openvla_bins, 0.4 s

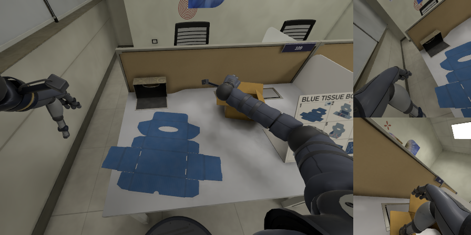R 275 -166 791, 18 20 96, 48 -87 9, 90, tips 15 -6 124, 21 99 125, 4 99 125, -12 100 122, -28 100 105. L -318 3 426, 0 67 74, 21 73 -65, 96, tips 15 12 123, 21 -106 124, 4 -106 125, -13 -107 122, -28 -104 102. Base. Head -12 48. Camera 607, 0 -67 -74

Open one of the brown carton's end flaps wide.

133 119 116 130 122 133 240 128 128 128 128 128 128 128 128 128 128 128 128 128 128 128 128 128 128 128 128 128 255 128 128 128 128 128 128 128 128 128 128 128 128 128 128 128 128 128 128 128 128
